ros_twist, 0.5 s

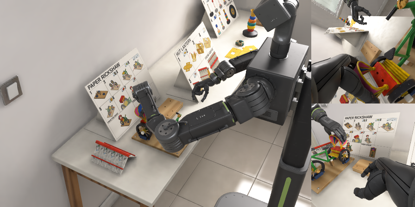R 399 -132 888, -8 66 -74, 99 11 0, 18, tips 13 18 104, 13 61 105, 5 37 62, -8 34 56, -18 33 49. L 560 99 921, 31 2 -95, 5 100 4, 74, tips 13 8 104, 17 -77 105, 3 -79 105, -10 -77 102, -23 -71 92. Base. Camera -133 1268 1984, 39 -70 -60, -88 -48 0

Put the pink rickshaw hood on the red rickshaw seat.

right_twist: {linear: {x: 0.000, y: 0.000, z: 0.000}, angular: {x: 0.00, y: 0.00, z: 0.00}}
right_gripper: {position: 0.018}
right_thumb: {thumb_x: 0.000, thumb_y: 0.000, thumb_z: 0.000}
right_index: {index_x: 0.000, index_y: 0.000, index_z: 0.000}
right_middle: {middle_x: 0.000, middle_y: 0.000, middle_z: 0.000}
right_ring: {ring_x: 0.000, ring_y: 0.000, ring_z: 0.000}
right_little: {little_x: 0.000, little_y: 0.000, little_z: 0.000}
left_twist: {linear: {x: 0.001, y: 0.000, z: 0.001}, angular: {x: 0.00, y: 0.00, z: 0.00}}
left_gripper: {position: 0.081}
left_thumb: {thumb_x: -0.001, thumb_y: 0.024, thumb_z: -0.009}
left_index: {index_x: 0.000, index_y: -0.021, index_z: -0.001}
left_middle: {middle_x: 0.000, middle_y: -0.020, middle_z: 0.000}
left_ring: {ring_x: -0.001, ring_y: -0.016, ring_z: 0.000}
left_little: {little_x: 0.000, little_y: -0.010, little_z: -0.002}
cmd_vel: {linear: {x: 0.000, y: 0.000}, angular: {z: 0.000}}
